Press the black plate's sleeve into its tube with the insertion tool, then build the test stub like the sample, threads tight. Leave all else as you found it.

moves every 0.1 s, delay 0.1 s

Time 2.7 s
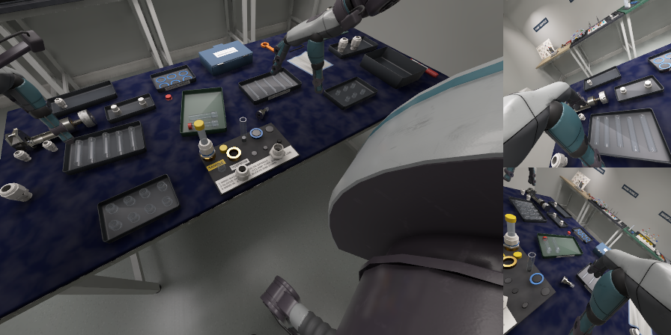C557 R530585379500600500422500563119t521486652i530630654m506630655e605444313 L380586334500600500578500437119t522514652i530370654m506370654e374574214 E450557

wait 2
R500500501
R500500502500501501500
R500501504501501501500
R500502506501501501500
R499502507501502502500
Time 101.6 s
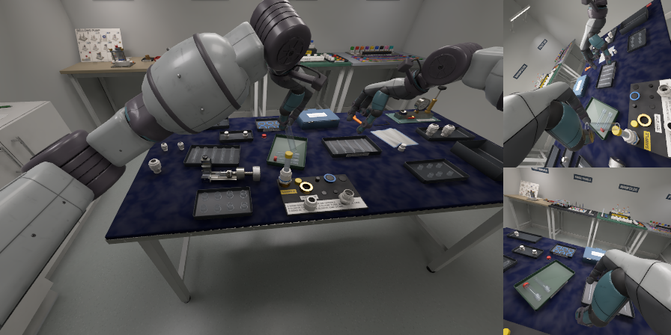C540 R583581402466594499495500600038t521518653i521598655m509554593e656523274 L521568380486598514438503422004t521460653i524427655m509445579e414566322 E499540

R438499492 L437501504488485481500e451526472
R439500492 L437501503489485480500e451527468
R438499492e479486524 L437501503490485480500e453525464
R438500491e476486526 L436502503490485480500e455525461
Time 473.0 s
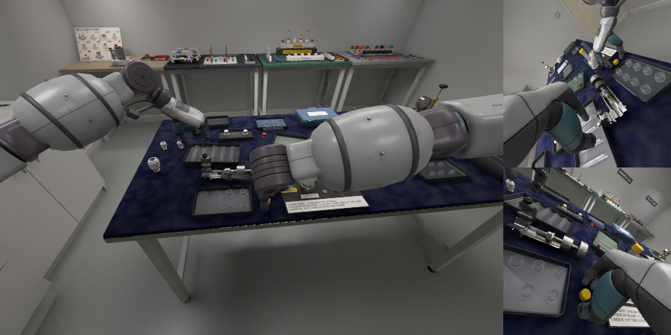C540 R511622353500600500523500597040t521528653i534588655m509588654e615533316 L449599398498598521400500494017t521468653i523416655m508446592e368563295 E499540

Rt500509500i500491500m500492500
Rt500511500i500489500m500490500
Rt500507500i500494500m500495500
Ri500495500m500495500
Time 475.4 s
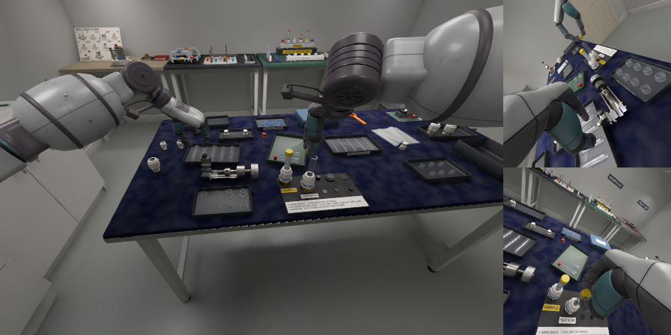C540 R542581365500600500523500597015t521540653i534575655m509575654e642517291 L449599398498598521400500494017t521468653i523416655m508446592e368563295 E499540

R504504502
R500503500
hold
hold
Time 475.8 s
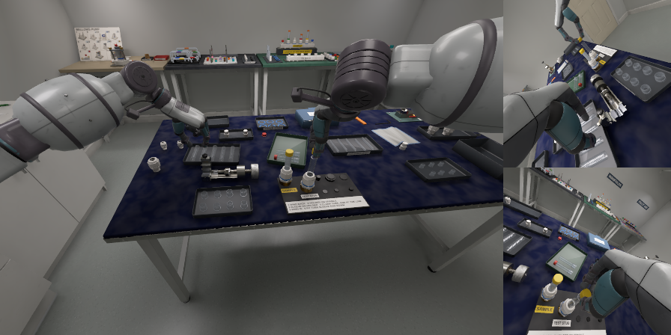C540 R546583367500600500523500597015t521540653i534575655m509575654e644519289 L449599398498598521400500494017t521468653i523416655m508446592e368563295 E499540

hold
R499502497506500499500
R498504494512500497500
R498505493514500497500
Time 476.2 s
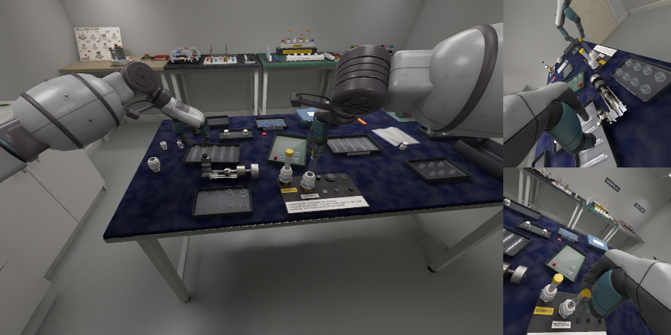C540 R545584366502600506523494597015t521540653i534575655m509575654e644519289 L449599398498598521400500494017t521468653i523416655m508446592e368563295 E499540

R498505495513499497500e503503498
R499505496509499498500
R499504498506500499500
R499505499503500499500
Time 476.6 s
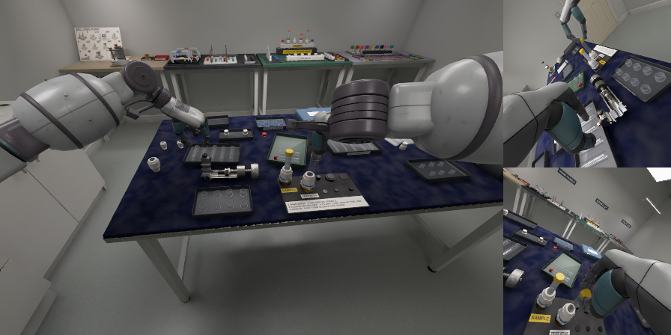C540 R545585365505597523521477595015t521540653i534575655m509575654e645521288 L449599398498598521400500494017t521468653i523416655m508446592e368563295 E499540

R499505500502500499500
R500504502
R502502504
R502501505
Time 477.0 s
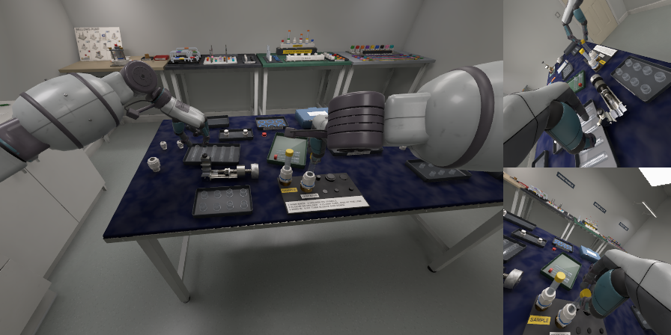C540 R545587366506597525521474594015t521540653i534575655m509575654e645522289 L449599398498598521400500494017t521468653i523416655m508446592e368563295 E499540

R501500505499500500500
R501500505494500502500
R501500505488500503500
R502500505485500504500e497493501
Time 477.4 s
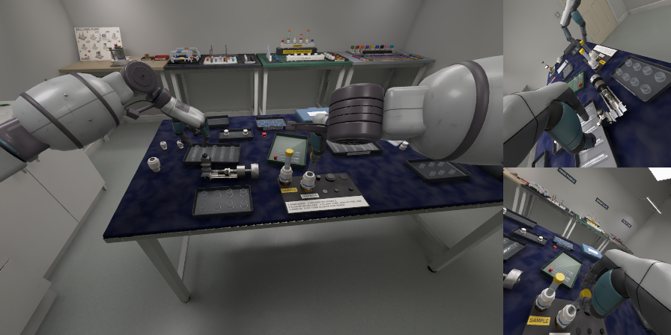C540 R545588367504598519522481596015t521540653i534575654m509575654e645523289 L449599398498598521400500494017t521468653i523416655m508446592e368563295 E499540

R501499505485500504500e496491502
R501500503488500503500
R499501501492500502500
R499503498498500501500
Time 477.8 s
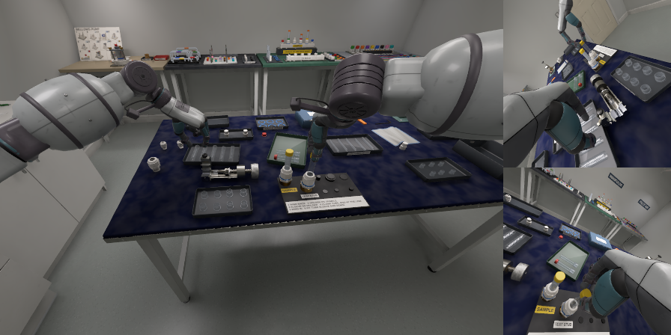C540 R546588368500600499522501598015t521540653i534575654m509575654e644520290 L449599398498598521400500494017t521468653i523416655m508446592e368563295 E499540

R499504497502500500500
R500504497502500499500
R500504499
R500505500
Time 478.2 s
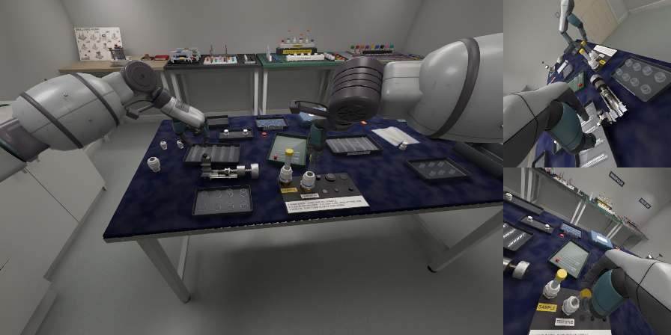C540 R545589367500600500522500598015t521540653i534575654m509575654e644521290 L449599398498598521400500494017t521468653i523416655m508446592e368563295 E499540

R500504501
R500503500
hold
R500503500500500500500
hold
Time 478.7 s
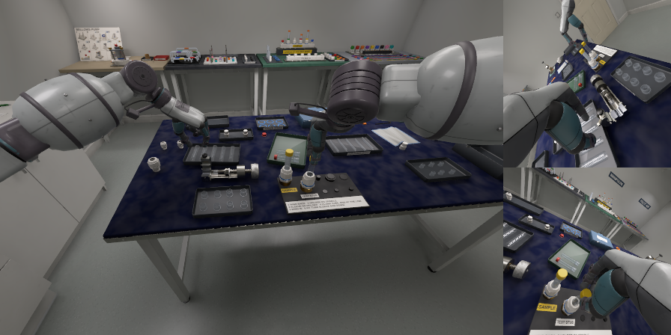C540 R545590367500600500522500598015t521540653i534574654m509575654e644521290 L449599398498598521400500494017t521468653i523416655m508446592e368563295 E499540

Rt501507499i499495499m500497499
Rt500502500i500498500m500499500
Rt500500499i500501500m500501500
Rt500500499
Rt500500499i500501500m500501500
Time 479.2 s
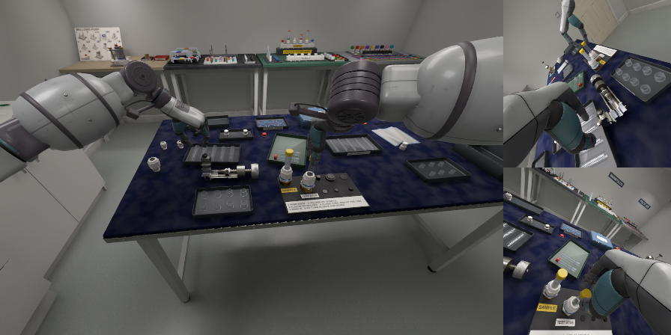C540 R545590367500600500522500598017t521538653i534575655m509576654e644521290 L449599398498598521400500494017t521468653i523416655m508446592e368563295 E499540

Rt500499500i500501500m500501500
Rt500497501i500503500m500503500
Rt500492501i500509500m500508500
Rt501490501i500511500m500511501
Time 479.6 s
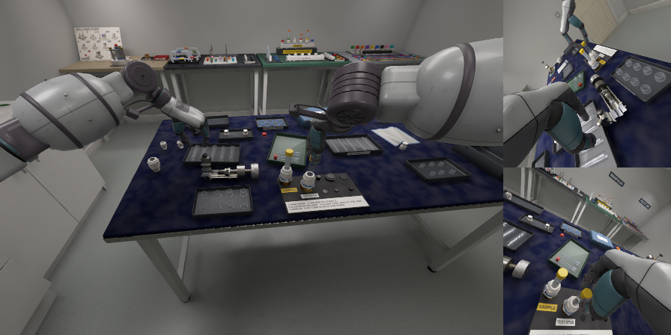C540 R545591367500600500522500598020t521537653i534577655m509578654e644521290 L449599398498598521400500494017t521468653i523416655m508446592e368562295 E499540

Ri500510500
Rm500505500
Rt500498500
Rm500501500
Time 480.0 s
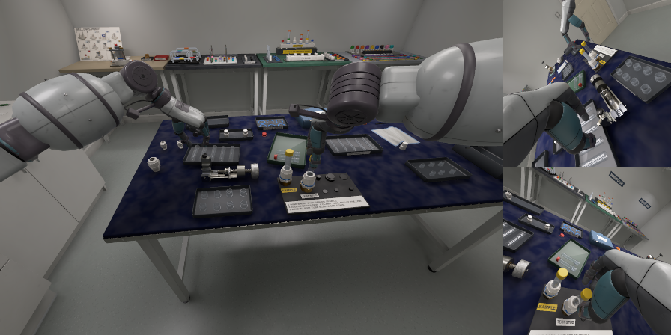C540 R545591367500600500522500598040t522528654i534589655m509588655e644521290 L449599398498598521400500494017t521468653i523416655m508446592e368563295 E499540

hold
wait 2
R500490500
R500480500
R497471501e499486498
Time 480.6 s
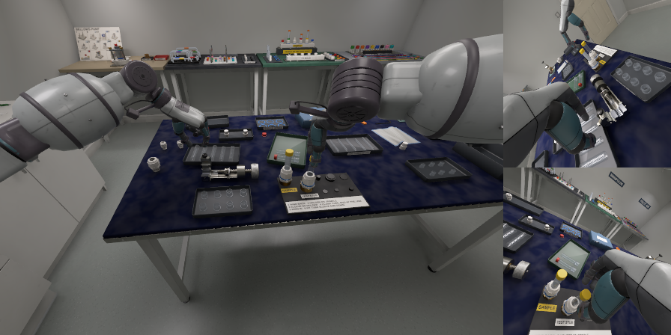C540 R545588367500600500522500598042t522527653i534589655m509589655e644521290 L449599398498598521400500494017t521468653i523416655m508446592e368562295 E499540

R494468502e495484501
R492473503e494486503
R492482503e494490504
R495490503
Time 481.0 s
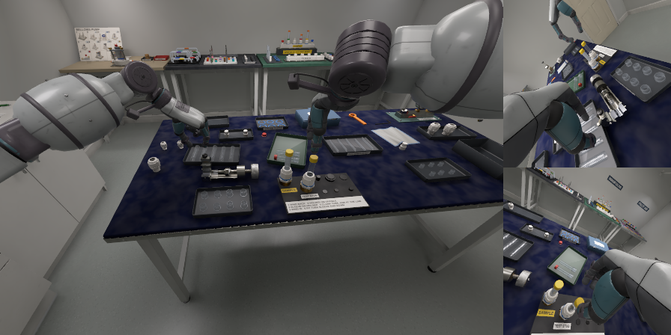C540 R543576368500600500522500598042t522527653i534589655m509589655e642516290 L449599398498598521400500494017t521468653i523416655m508446592e368563295 E499540

hold
hold
hold
Rt500499500i499502501m500499500
Rt499490501i497512502m499488493
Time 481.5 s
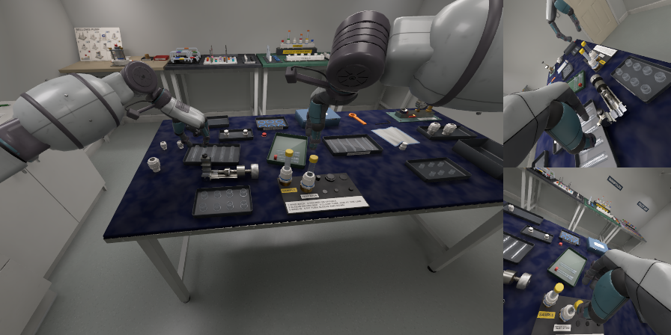C540 R542575369500600500522500598042t522527653i534589655m509589655e641514291 L449599398498598521400500494017t521468653i523416655m508446592e368563295 E499540

Rt500476502i494526502m498470472
Rt500466500i494532499m499470454
Rt501474498i491526496m499482455
Rt500482497m500496472
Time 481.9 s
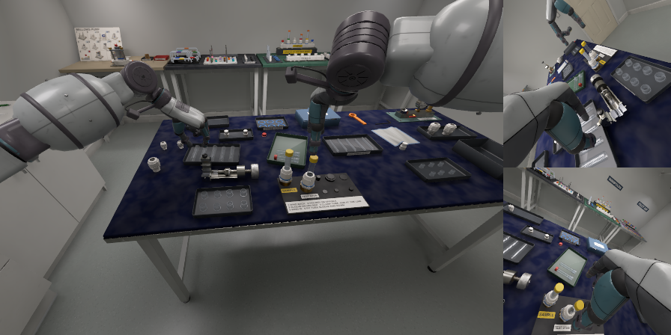C540 R542575369500600500522500598070t521499655i528621656m507557616e641514291 L449599398498598521400500494017t521468653i523416655m508446592e368563295 E499540

Ri495505498m501499486
Rm501498492
hold
R497500502t500507501i500496501
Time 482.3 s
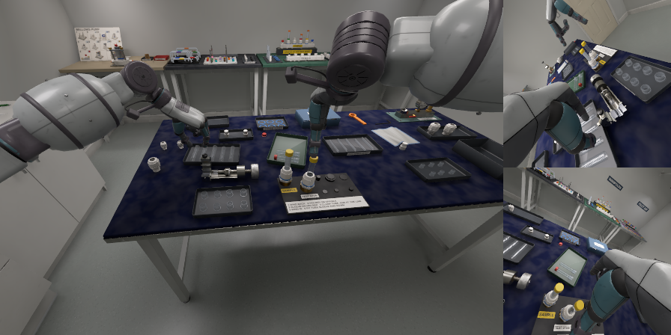C540 R542575369500600500522500598085t521486652i522629653m508555594e641514291 L449599398498598521400500494017t521468653i523416655m508446592e368563295 E499540

R491500506500499501500t500510502i500492502
R483499512501497502500t500512501i500490501
R475498518501495503500t500510501i500490501
R468499522501495504500i500490500e479499520
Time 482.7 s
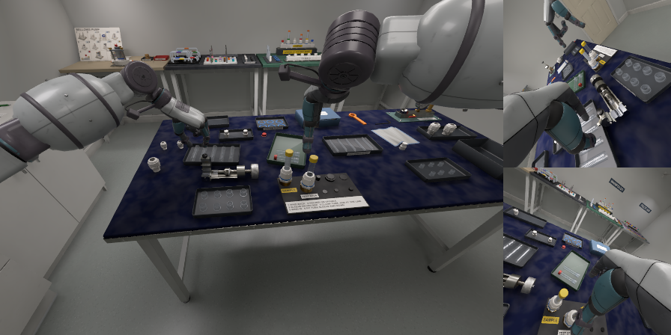C540 R536574372498600501519500598069t521497653i522619655m509554593e638514294 L449599398498598521400500494017t521468653i523416655m508446592e368563295 E499540

R463501523501495504500i500490500e476498522
R460503522501494504500t500488498i500490500e476501522
R459505519501494505500i500490500e475505522
R459510515501494505500t500493500i499496500e476509521
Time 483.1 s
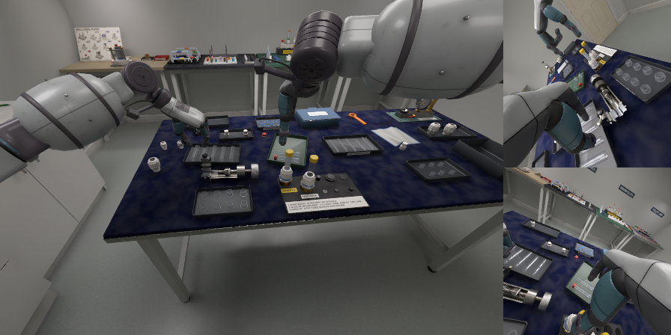C540 R520575382492600500511501599065t521495654i522606655m509554593e628514303 L449599398498598521400500494017t521468653i523416655m508446592e368563295 E499540

R459515512501493505500t500512501i500496500m500500499e478510519
R460521507501493505500t500501500i500499500m500501500e480512517
R464527502501494505500t500501499i500496500e483516515
R469534497501495505500t500500499i500496500m500500501e487521513
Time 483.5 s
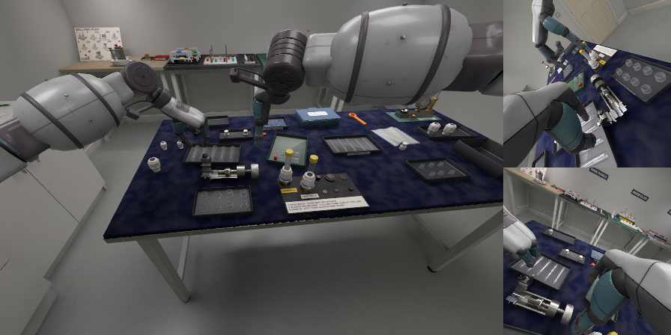C540 R502582386486599500501501600061t521497654i521601655m509554592e617517312 L449599398498598521400500494017t521468653i523416655m508446592e368562295 E499540

R473536495501495505500t500507500e490522510
R479535494500495504500t500509500e493523508
R486530496t500510500e495520506
R493526498500499502500t500509500e496515504
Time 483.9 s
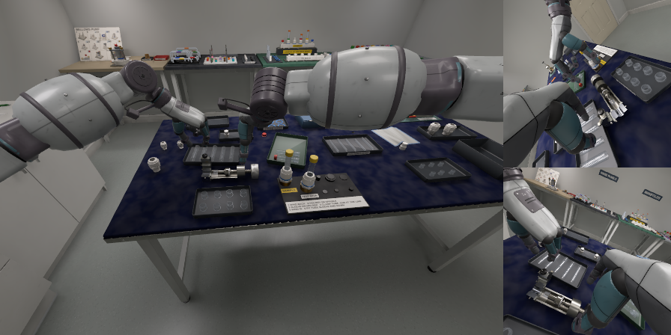C540 R491597383480598498494500600052t521504654i521598655m509554593e612526317 L449599398498598521400500494017t521468653i523416655m508446592e368562295 E499540

R497516500t500510500
R500511499t500510500
R501506499i501490499m500500498
R500502500t501518498i502478496m500499496
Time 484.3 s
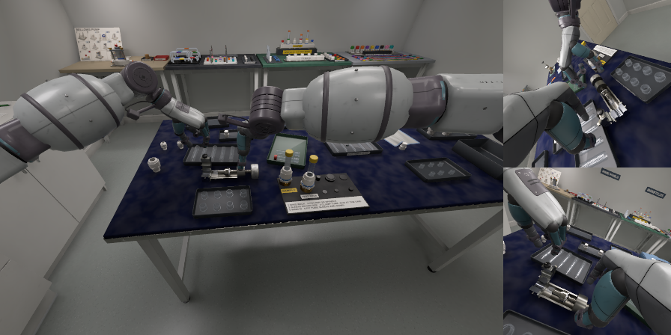C540 R489604383479598498493500600040t521516654i521597655m509554593e611531318 L449600398498598521400500494017t521468653i523416655m508446592e368563295 E499540

Rt500500499i500502500m500500501
Rt500501500i499507501m500500502
Rt500495500i499512501
Rt500497500i499505500
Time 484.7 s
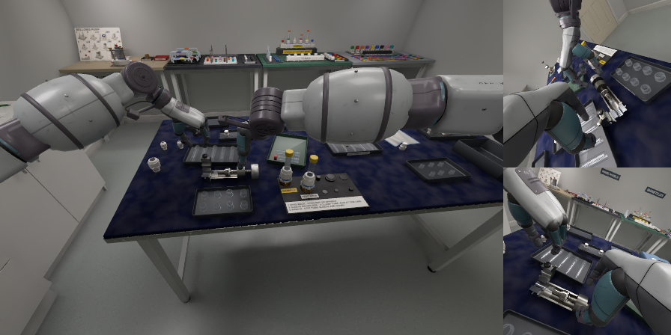C540 R489604383479598498493500600033t521521653i522594655m509554593e611532318 L449599398498598521400500494017t521468653i523416655m508446592e368563295 E499540

hold
R500503501 L500501500
R501510501500500499500i500501500 L500505500
R501518501 L500510499
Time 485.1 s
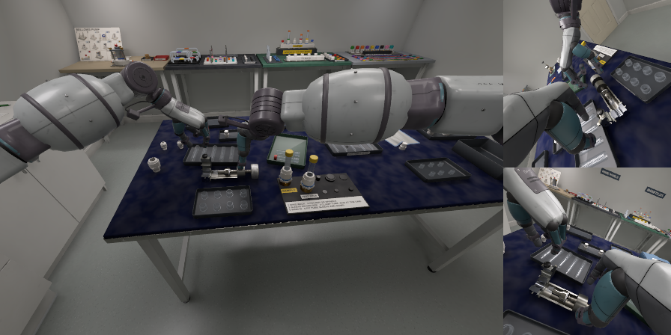C540 R489605384479598498493500600037t521518653i521597654m509554593e611532318 L449600398498598521400500494017t521468653i523416655m508446592e368563295 E499540

R501524501 L500513499499500499500
R501525501e498512502 L500514499
R500522500e498509502 L501512500e499502499
R499515500501500500500e498507501 L501508499e499500499
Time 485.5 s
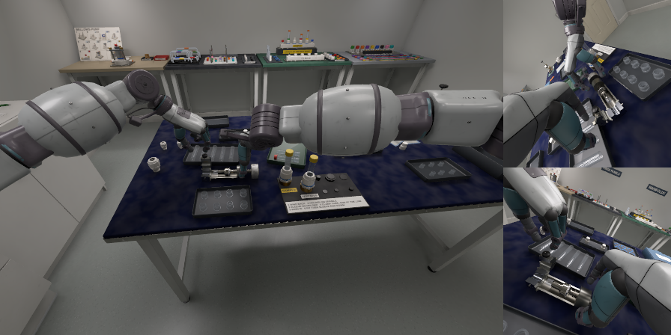C540 R490615384480598498493500600037t521518653i521598654m509554593e610537319 L449605398499598520400500494017t521468653i523416655m508446592e368565294 E499540

R500507500 L500502500
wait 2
Rt500501500i500499500
Rt500504500i500496500
Rt500505500i501495500
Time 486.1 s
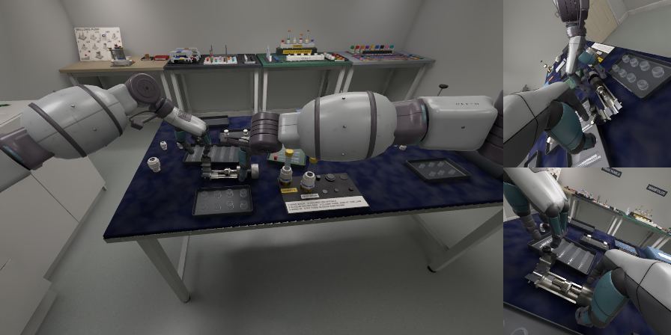C540 R490618384480598499493500600037t521518653i521598654m509554593e610539319 L449607398499598520400500494017t521468653i523416655m508446592e368565294 E499540

Ri501495500
Rt500504500i501495500
Rt500503500i500496500
Rt500503500i500496500
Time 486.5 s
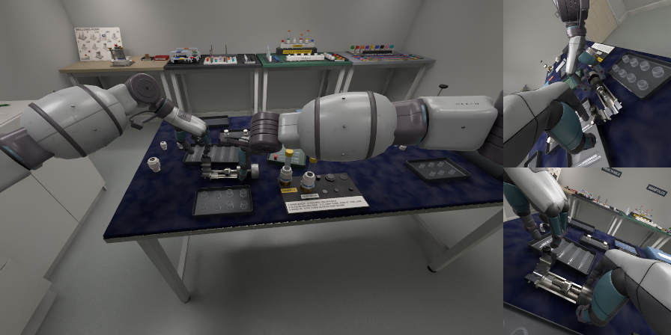C540 R490618384480598499493500600029t521523653i522592655m509554593e610539319 L449607398499598520400500494017t521468653i523416655m508446592e368565294 E499540

Rt500499500i500496500
Rt500498500i500499500
Rt501508499i501492499m500500499
Rt502521496i503480495m500500496
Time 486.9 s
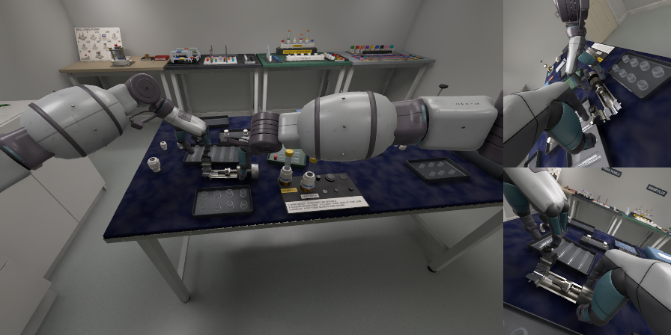C540 R490618384480598499493500600028t521523653i522589655m509554593e610539319 L449607398499598520400500494017t521468653i523416655m508446592e368565294 E499540

Rt503532492i505470491
Ri505470491m500500496
Rt502532491i505468490m500500496 L500507500
Rm500500496 L500517499
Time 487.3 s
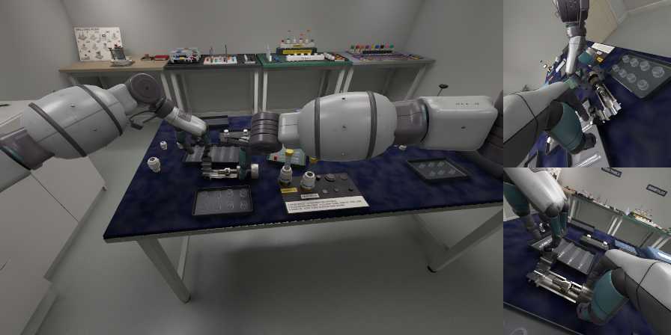C540 R490618384480598499494500600023t522527653i523587654m509554589e610539319 L449607398499598520400500494017t521468653i523416655m508446592e368565294 E499540

Rm500500496 L500513494
Rm500500496 L500498488
L501490482
Rt503532491m500500496 L502490480
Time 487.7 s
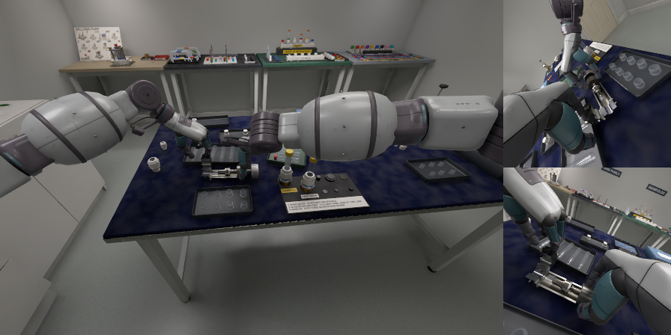C540 R490618384480598499493500600023t521527653i522587654m509554584e610539319 L449610395499598520400501493017t521468653i522415655m508446592e366567292 E499540

L501494479e487495488
L501498478i500499499
Rm500502498 L504500473501501499500
L509502467502502499500
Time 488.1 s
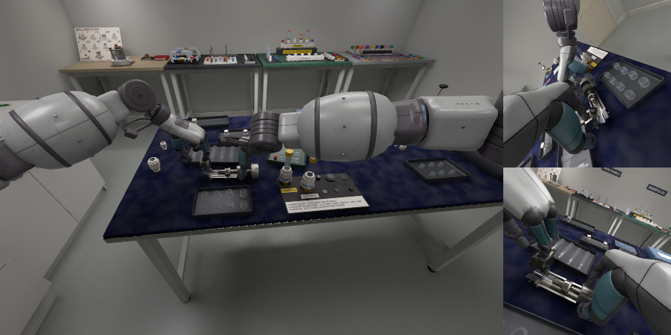C540 R490618384480598499493500600023t521527653i522587654m509554580e610539319 L450607386499598521400500493017t521468653i523415655m508446593e361566287 E499540

L513505463502503498500
L517509463503503497500i500500501e486504481
L513513477503503497500
L505514497
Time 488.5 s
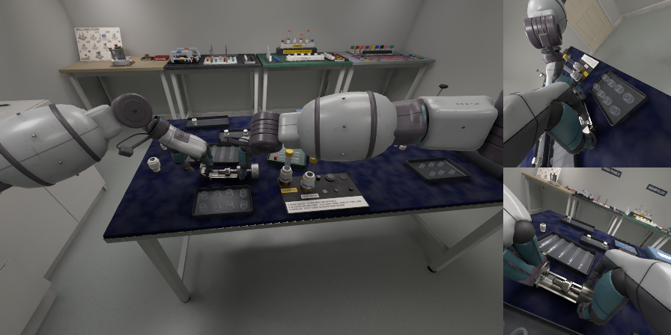C540 R490618384480598499493500600024t521527653i522587654m509556578e610539319 L456609371502597525400503497018t521468653i523415655m508446593e354567279 E499540

L501512506
L500507505
hold
hold
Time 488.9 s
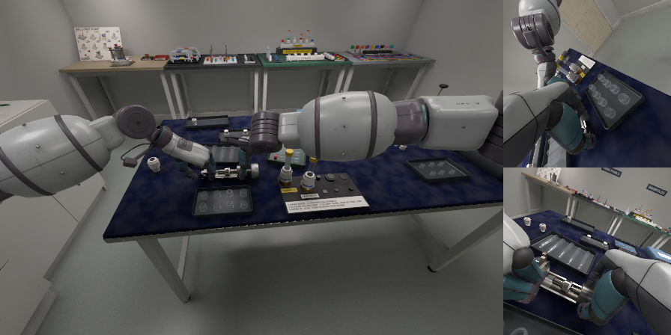C540 R490618384480598499494500600024t521527653i522587654m509556578e610539319 L457614371504597526400504499018t521468653i523415655m508446593e355570278 E499540

L500502502
L501504505
L501505505
L500504505500501500500
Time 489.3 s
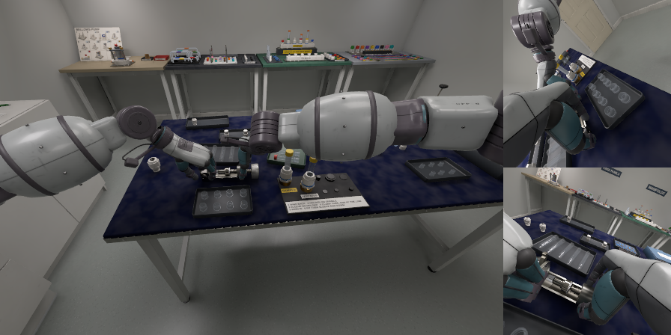C540 R490618384480598499494500600024t521527653i522587654m509556578e610539319 L457615372504596526400504499018t521468653i523415655m508446593e355570279 E499540

L499504504
L500503504
hold
hold
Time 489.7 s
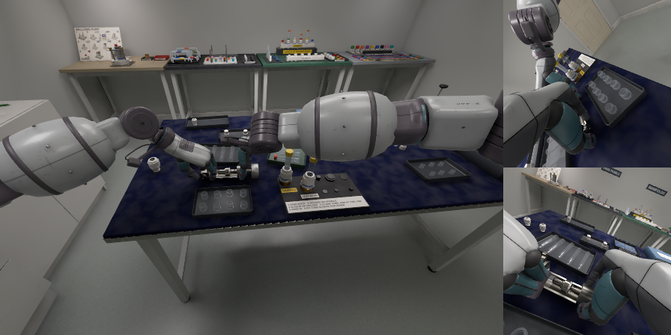C540 R490618384480598499494500600024t521527653i522587654m509556578e610539319 L457616374504597526400504500018t521468653i523415655m508446593e356571280 E499540

hold
Lt500496500i500505500
Lt501494500i501507500
Li501507500
Lt500495500i501507500
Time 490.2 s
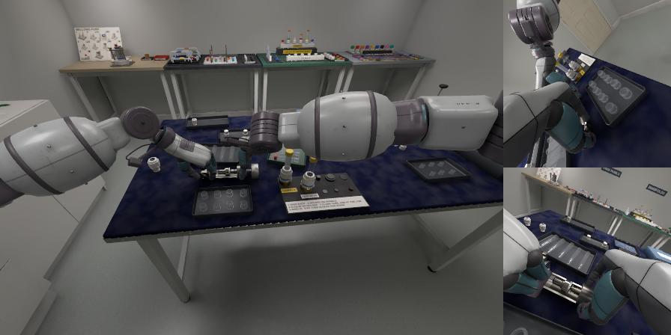C540 R490618384480598499494500600024t521527653i522587654m509556578e610539319 L457616374504597526400504500013t521465653i523419655m508446593e356571280 E499540

Lt500495500i501507500
Lt500500499i501507500
Lt500496498i500505498
Lt501489497i502512496m500500497
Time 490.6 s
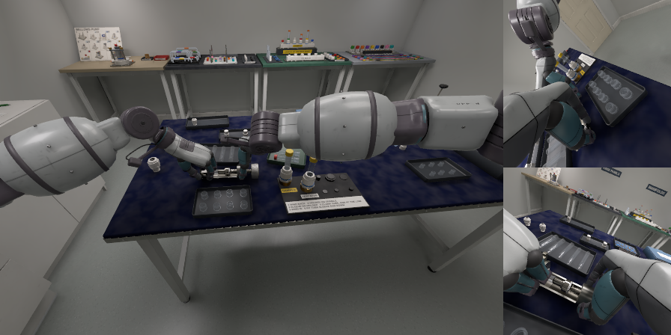C540 R490618384480598499494500600024t521527653i522587654m509556578e610539319 L457616374504596526400504500006t522461654i524425656m508446593e356571280 E499540

L499501500t502482495i503517493m500501496
Lt501489497i502511496
L498500500500500494500t500490497m500500496
L497501499500500484500t500488497i502514496m500500496
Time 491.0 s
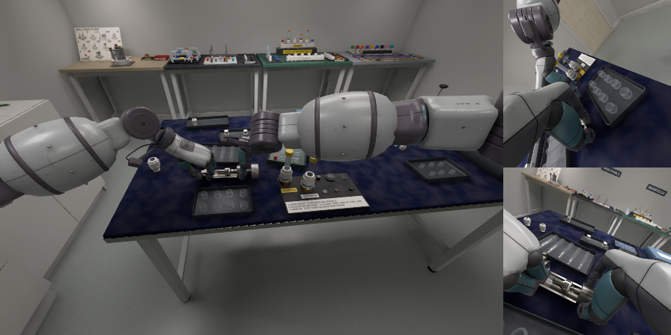C540 R490618384480598499494500600024t521527653i522587654m509556578e610539319 L457616374504596526400504500002t522459653i524426655m508447589e356571280 E499540

L495502499501500476500t500490498i502512497m500500496e489521475
L494502500501500473500t501488497i502514495m500500496
L495503500501500473500t502487496i503518494m500500496
L496504500501500473500t502484495i503519493m500500496
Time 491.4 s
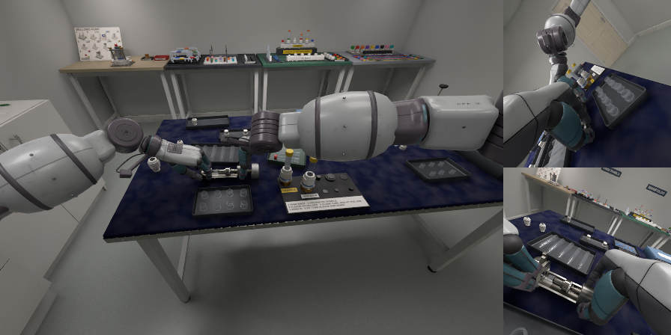C540 R490618384480598499494500600024t521527653i522587654m509556578e610539319 L457616374532591527406534500002t521459653i524426655m508446584e353579271 E499540

L497504501501500479500t503482494i503520492m500499497
L499503500501500489500t503479493i503522491
L501502500m500498498
Lt504480493
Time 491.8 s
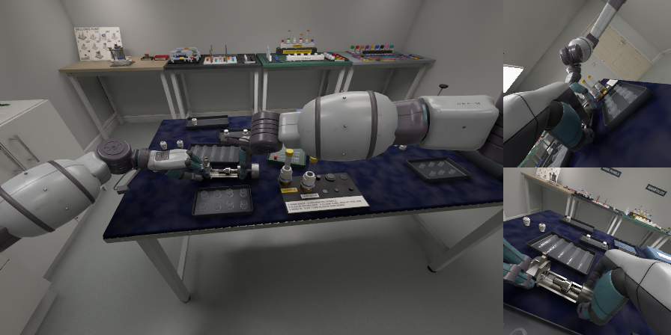C540 R490618384480598499494500600024t521527653i522587654m509556578e610539319 L456616374556577529419559500002t520458652i524427655m508445580e354591263 E499540

hold
Lt503487496i503515495
Lt501497499i501504499
Lt500501500i500499500m500501501
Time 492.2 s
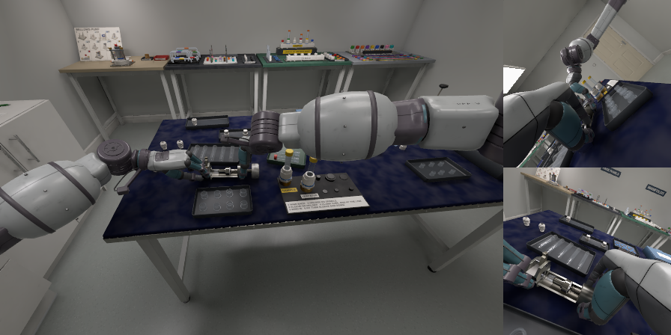C540 R490618384480598499494499600024t521527653i522587654m509556578e610539319 L456617374557577529419559500002t520458652i524427655m509444579e354592263 E499540

hold
Lt500501500
Lt500501500i500500499
Lt500504500i499497500
Lt501506501i499493500m500501503
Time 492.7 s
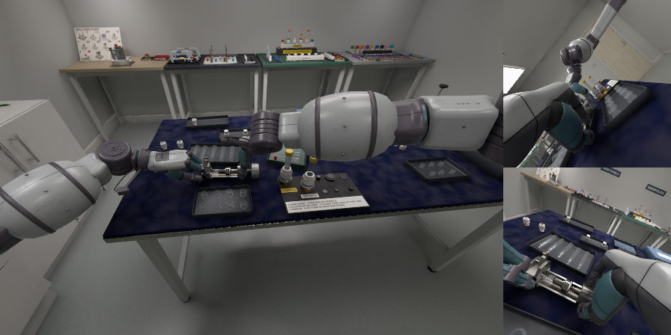C540 R490618384480598499494500600024t521527653i522587654m509556578e610539319 L456617374557577529419559501005t520461652i524425655m509445580e354592263 E499540

Lt501506501m500501509
Lt501503501i500497500
L500499500500500503500t501500500m500500504
L501498500499500513500m500500503e494476510
